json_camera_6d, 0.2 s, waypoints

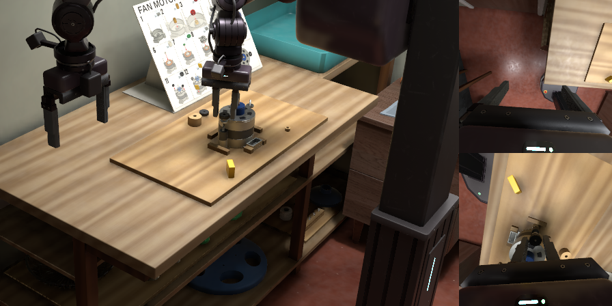R -12 -98 1846, -5 86 50, -98 -13 12, 31. L -268 -46 1361, -5 86 50, 57 -38 72, 110. Base. Camera 953, 6 -86 -50
{"right": {"position": [-0.012, -0.098, 1.846], "rotation": [-0.175, 0.485, -0.857, -0.983, -0.133, 0.125], "gripper": 0.031}, "left": {"position": [-0.268, -0.046, 1.361], "rotation": [-0.817, -0.327, 0.475, 0.574, -0.384, 0.723], "gripper": 0.110}, "base": [0.000, 0.000, 0.000]}

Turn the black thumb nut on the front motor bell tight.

{"right": {"position": [-0.012, -0.098, 1.845], "rotation": [0.652, 0.412, -0.636, -0.756, 0.296, -0.583], "gripper": 0.031}, "left": {"position": [-0.267, -0.046, 1.361], "rotation": [-0.817, -0.328, 0.474, 0.574, -0.383, 0.724], "gripper": 0.110}, "base": [0.000, -0.001, 0.000]}
